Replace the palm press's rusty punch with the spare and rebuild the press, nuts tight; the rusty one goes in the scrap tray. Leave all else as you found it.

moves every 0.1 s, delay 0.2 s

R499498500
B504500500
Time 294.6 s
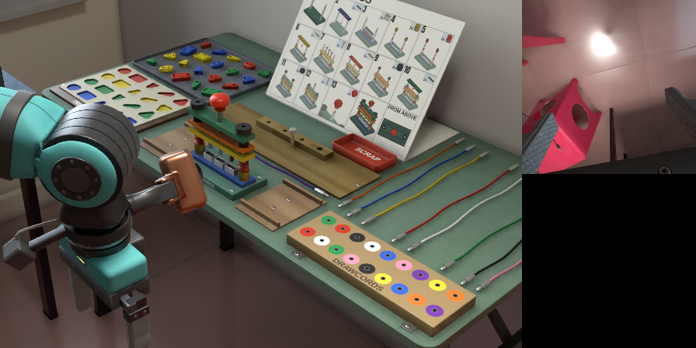C532 R459659415500600500436500577110

B513500500
B526500500
B539500499
B550500499
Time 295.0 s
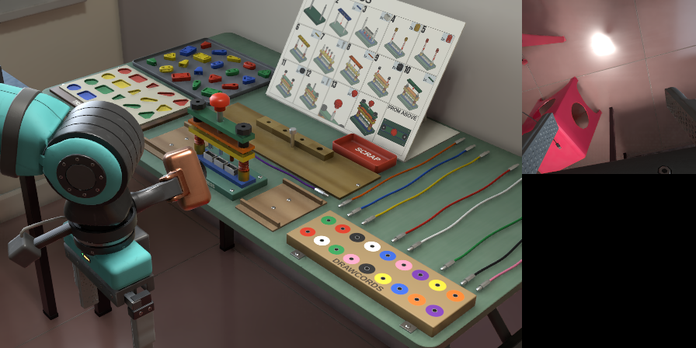C532 R462659418500600500436500577110

B559500499
B566500500
R498499500 B569500499
B570500499
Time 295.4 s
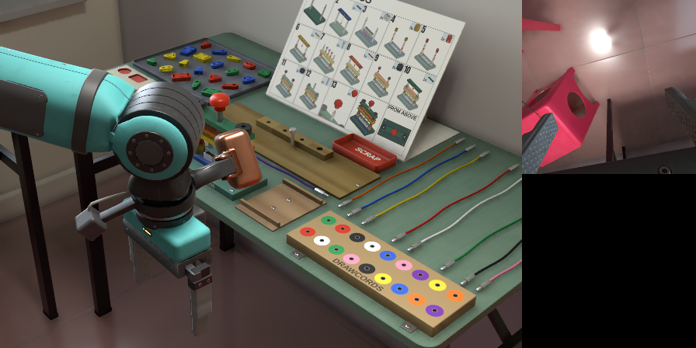C532 R480659432500600500436500577110

B567500499
B562500500
B554500500
B544500500
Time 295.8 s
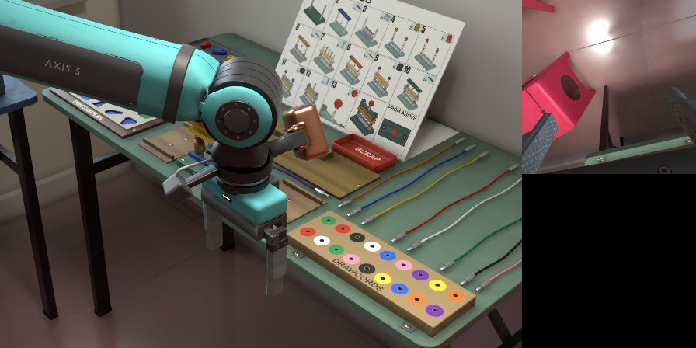C532 R500659449500600500437500577110

B532500499
B518500500
hold
hold
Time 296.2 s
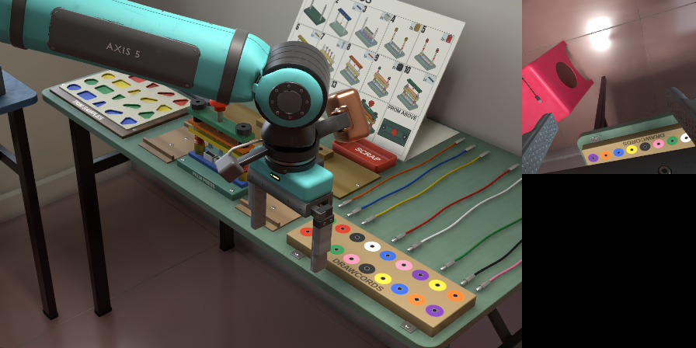C532 R511659458499600500437500577110

hold
hold
hold
hold
